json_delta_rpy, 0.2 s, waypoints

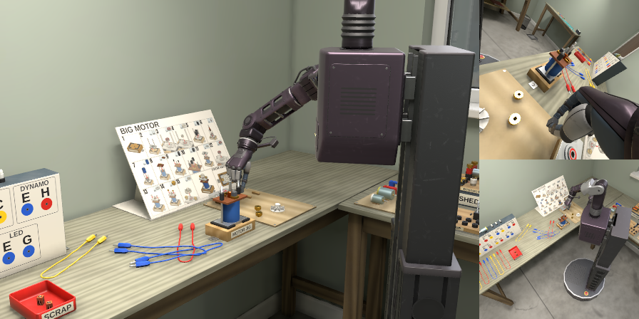R 366 -455 79, 0 0 -100, 40 91 0, 1, tips 13 29 104, 14 48 105, 6 37 55, -8 33 50, -18 33 45. Base. Camera 84 1118 599, 17 -95 -26, -98 -18 0

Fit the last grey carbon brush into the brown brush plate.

{"arm": {"position": {"x": 7.6, "y": 118.4, "z": 65.2}, "rotation": {"roll": 0.5, "pitch": 0.1, "yaw": -4.7}, "grip": 0.01, "thumb": {"thumb_x": 1.0, "thumb_y": 10.8, "thumb_z": -2.7}, "index": {"index_x": 1.4, "index_y": -10.6, "index_z": -3.9}, "middle": {"middle_x": 0.0, "middle_y": 1.0, "middle_z": -1.9}, "ring": {"ring_x": -0.1, "ring_y": 0.1, "ring_z": -1.1}, "little": {"little_x": 0.1, "little_y": 0.9, "little_z": -1.1}}, "base": {"forward": -0.2, "left": -0.4, "turn_left": 0.0}}
